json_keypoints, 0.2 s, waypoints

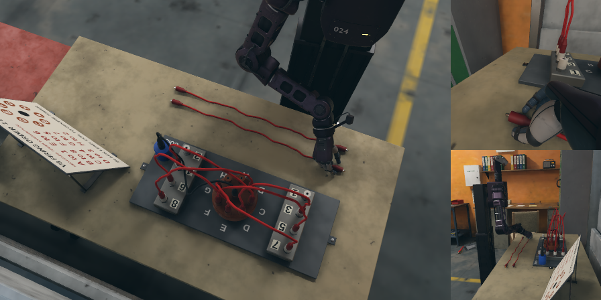R 319 73 15, 14 58 -80, 97 -24 0, 16, tips 12 19 104, 13 59 106, 5 36 62, -8 34 55, -18 33 50. Base. Camera 854 -160 1178, -40 -10 -91, -22 98 -1
{"arm": {"points": [301.6, 2.9, 110.6, 301.6, 77.3, 14.8, 336.1, 68.8, 14.8], "thumb": [12.4, 19.4, 104.5], "index": [12.5, 58.9, 105.5], "middle": [5.4, 36.2, 62.3], "ring": [-7.9, 33.7, 55.2], "little": [-17.8, 32.5, 49.9]}, "base": [0.0, 0.0, 0.000]}

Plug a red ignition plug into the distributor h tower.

{"arm": {"points": [302.2, 3.6, 108.4, 302.3, 78.1, 12.6, 336.6, 69.6, 12.6], "thumb": [12.1, 19.4, 104.5], "index": [12.5, 59.1, 105.5], "middle": [5.4, 36.2, 61.6], "ring": [-8.0, 33.8, 55.3], "little": [-17.5, 32.6, 49.1]}}
